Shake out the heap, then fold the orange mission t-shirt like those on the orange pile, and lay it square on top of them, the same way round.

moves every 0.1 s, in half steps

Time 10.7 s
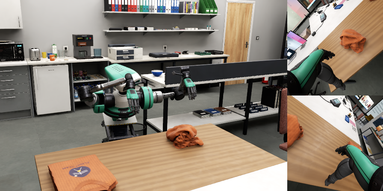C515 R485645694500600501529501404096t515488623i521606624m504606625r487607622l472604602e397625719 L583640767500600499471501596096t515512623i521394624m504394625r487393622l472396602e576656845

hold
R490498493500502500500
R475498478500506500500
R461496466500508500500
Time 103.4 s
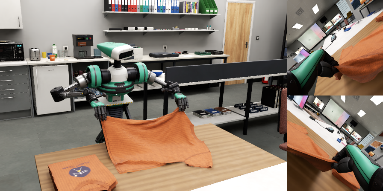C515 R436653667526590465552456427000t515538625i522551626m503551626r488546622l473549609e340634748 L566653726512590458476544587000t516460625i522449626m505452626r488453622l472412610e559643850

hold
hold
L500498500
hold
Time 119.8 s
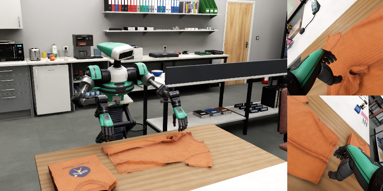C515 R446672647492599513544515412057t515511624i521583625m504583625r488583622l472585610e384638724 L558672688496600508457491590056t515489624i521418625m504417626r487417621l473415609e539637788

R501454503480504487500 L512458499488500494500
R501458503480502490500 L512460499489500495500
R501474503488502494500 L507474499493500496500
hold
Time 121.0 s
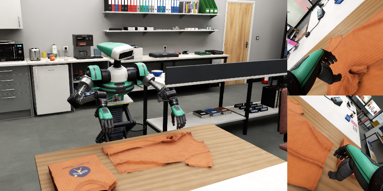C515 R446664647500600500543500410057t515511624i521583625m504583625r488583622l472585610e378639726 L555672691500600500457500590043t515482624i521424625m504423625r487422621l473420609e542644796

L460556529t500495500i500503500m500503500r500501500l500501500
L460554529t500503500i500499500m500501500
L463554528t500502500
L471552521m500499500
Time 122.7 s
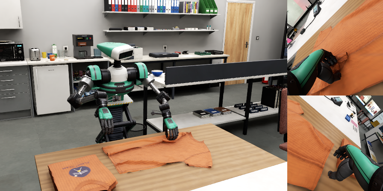C515 R446664647500600500543500410057t515511624i521583625m504583625r488583622l472585610e378639726 L545697699500600501457499590036t515479624i521427625m504428625r487428621l473424609e540656805

Li500504500m500505500r500505500l500504500
Lt500497500i500504500m500505500r500505500l500504500
Lt500497500i500504500m500505500r500505500l500504500
Lt500497500i500504500m500505500r500505500l500505500
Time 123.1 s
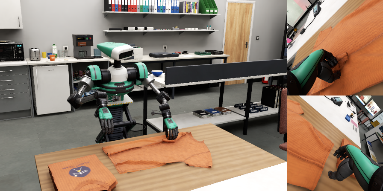C515 R446664647500600500543500410057t515511624i521583625m504583625r488583622l472585610e378639726 L546697699500600501457499590027t515475624i521432625m504434625r487434622l472429609e540656805

Lt500497500i500504500m500505500r500505500l500505500
Lt500496500i500504500m500505500r500505500l500505500
Li500504500m500505500r500505500l500506500
Lt500496500i500504500m500506499r500505500l500506500
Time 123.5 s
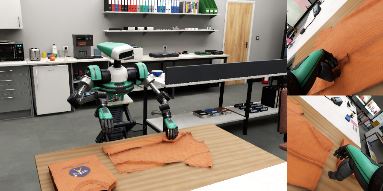C515 R446664647500600500543500410057t515511624i521583625m504583625r488583622l472585610e378639726 L546697699500600501457499590018t515471624i521437625m504440626r487440622l472436609e540656805

Lt500496500i500504500m500506499r500505500l500506500
Lt500496500i500504500m500505500r500505500l500506500
Lt500496500i500504500m500504500r500505500l500506500
Lt499496500i500504500m500505500r500505500l500506500
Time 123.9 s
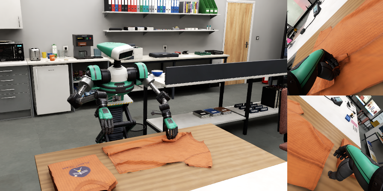C515 R446664647500600500543500410057t515511624i521583625m504583625r488583622l472585610e378639726 L546697699500600501457499590008t516467624i521442625m504447625r487447622l472444610e540656805

Lt499495500i500504500m500505500r500505500l501506500
Lt500495500i500505500m500505500r500505500l501505500
Lt500494500i500505500m500505500
Lt500493499i500506499
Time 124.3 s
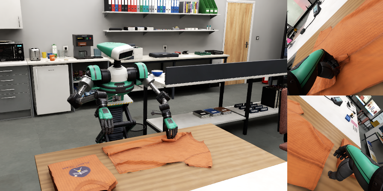C515 R446664647500600500543500410057t515511624i521583625m504583625r488583622l472585610e378639726 L546697699500600501457499590002t515465625i521446626m503450627r487453622l473450610e540656805

Lt500496499i500507499
Lt500494499i500505499m501503498
Lt502480494i499508497m501507496
Lt504467486i498514493m501510494
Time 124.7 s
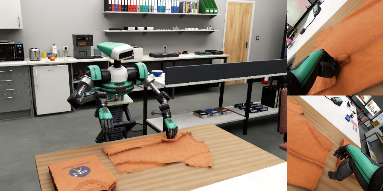C515 R446664647500600500543500410057t515511624i521583625m504583625r488583622l472585610e378639726 L545697699500600501457499590001t515465626i522449626m503451627r487453622l473451610e540656805

L500498500t505458478i497520489m502513492
L505482498i497521490
L510464494
L514452489m503513493
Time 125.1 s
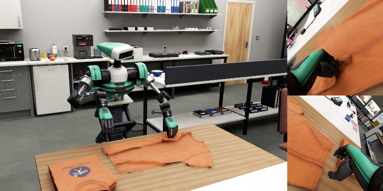C515 R446664647500600500543500410057t515511624i521583625m504583625r488583622l472585610e378639726 L546694698500600501457499590000t515463625i522447626m502450627r487453622l473451610e540655805

L515454488
L526456475507500504500
L535460462516500508500
L540460453521500511500
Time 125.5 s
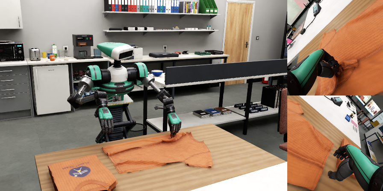C515 R446664647500600500543500410057t515511624i521583625m504583625r488583622l472585610e378639726 L551685693497600506457494590000t515460624i522448626m505449627r487453622l473451610e540648797

L536464456522500509500t505463480
L523476473513500505500
L509490491
L504500502500498500500
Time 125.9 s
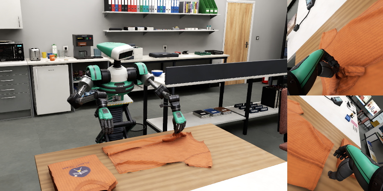C515 R446664647500600500543500410057t515511624i521583625m504583625r488583622l472585610e378639726 L556680688492598516458482589000t515460624i523448626m505449627r487453622l473451610e535636785

hold
hold
hold
hold
L499500502
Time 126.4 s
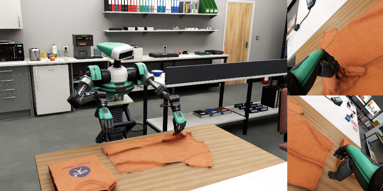C515 R446664647500600500543500410057t515511624i521583625m504583625r488583622l472585610e378639726 L556680688492598516457483589000t515460624i523448626m505449627r487453622l473451610e535637785

hold
hold
L511512488502500501500
L521524477504500502500
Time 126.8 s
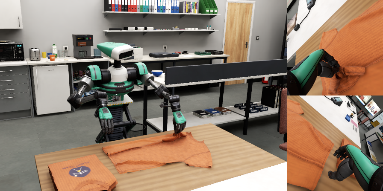C515 R446664647500600500543500410057t515511624i521583625m504583625r488583622l472585610e378639726 L557681687492598516457482589000t515460624i523448626m505449627r487453622l473451610e534636784

L524528472504500502500
L517520480
L507508490501500498500e455438461
L503502499e475464478
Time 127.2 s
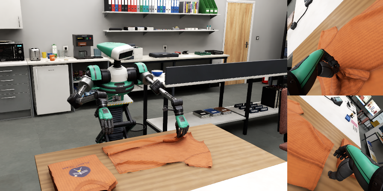C515 R446664647500600500543500410057t515511624i521583625m504583625r488583622l472585610e378639726 L560686683491598518458480588000t515460624i523448626m505449627r487453622l473451610e525623774

Le491486491
L502500501500500500500
hold
hold
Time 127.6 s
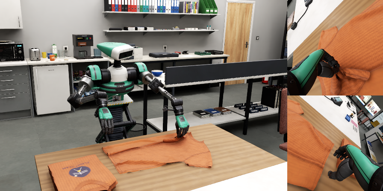C515 R446664647500600500543500410057t515511624i521583625m504583625r488583622l472585610e378639726 L560686683491598518458480588000t515460624i523448626m505449627r487453622l473451610e523621773

hold
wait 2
R500498500 Le505508503
L500498500e518524509
R500496500 Le526540515
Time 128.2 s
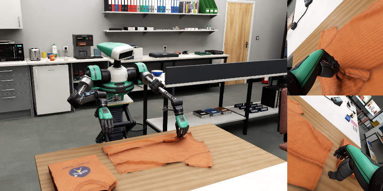C515 R446664647500600500543500410057t515511624i521583625m504583625r488583622l472585610e378639726 L560686683491598518458480588000t515460624i523448626m505449627r487453622l473451610e525623774

Re496510494 Le530544516
Re497514492 L500498500e529546513
Re498520490 Le530548511
R497496501e499524488 L500496500e531550509
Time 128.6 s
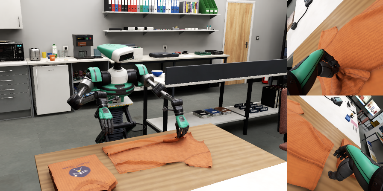C515 R446664647500600500543500410057t515511624i521583625m504583625r488583622l472585610e378642724 L560686683491598518458480588000t515460624i523448626m505449627r487453622l473451610e531632777

Re498528486 L500496500e530552507
Re500532482 Le529552504
Re503536481 Le529554501
Re505538478 Le528554499
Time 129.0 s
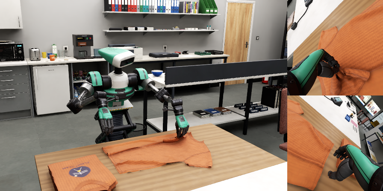C515 R446664647500600500543500410057t515511624i521583625m504583625r488583622l472585610e378649721 L560686683491598518457480588000t515460624i523448626m505449627r487453622l473451610e537643778

Re505538478 Le527554496
R499496502e506538476 Le526552493
Re507538477 Le525548490
Re510538476 Le522548489
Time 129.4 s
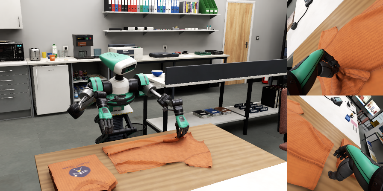C515 R446664647500600500543500410057t515511624i521583625m504583625r488583622l472585610e379656716 L560686683491598518458480588000t515460624i523448626m505449627r487453622l473451610e542654777

R499498502e510538476 Le520546488
Re511538474 L500498500e519546485
Re514538473 Le520544483
R499500502e513534475 Le517540484
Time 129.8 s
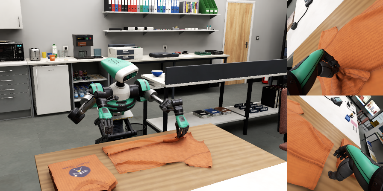C515 R446664647500600500543500410057t515511624i521583625m504583625r488583622l472585610e382664711 L560686683491598518458480588000t515460624i523448626m505449627r487453622l473451610e546664774

Re511530479 L500498500e514534485
R499498502e510524480 L500498500e511528488
Re510522485 Le508526488
R502502501e508518488 L500502500e505520489
